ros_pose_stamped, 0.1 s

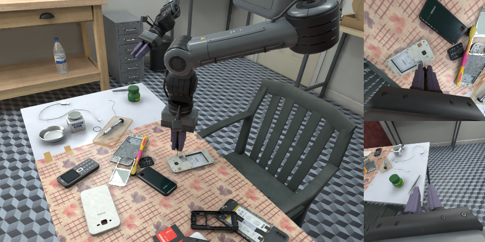R 454 -265 120, 77 28 -58, 35 -94 0, 22. L 498 297 51, 0 0 -100, 76 -65 0, 10. Base. Camera 782 882 579, -37 -74 -56, -91 41 5
right_pose: {position: {x: 0.4536, y: -0.2647, z: 0.1199}, orientation: {x: -0.873, y: -0.158, z: -0.454, w: 0.081}}
right_gripper: {position: 0.0220}
left_pose: {position: {x: 0.4978, y: 0.2973, z: 0.0513}, orientation: {x: 0.908, y: 0.420, z: 0.001, w: 0.001}}
left_gripper: {position: 0.0100}
base: {forward: 0.0000, left: 0.0000, turn_left: 0.000}

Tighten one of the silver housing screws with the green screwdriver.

right_pose: {position: {x: 0.4539, y: -0.2647, z: 0.1200}, orientation: {x: -0.873, y: -0.159, z: -0.454, w: 0.081}}
left_pose: {position: {x: 0.4991, y: 0.2968, z: 0.0513}, orientation: {x: 0.774, y: 0.634, z: 0.002, w: 0.001}}
left_gripper: {position: 0.0000}
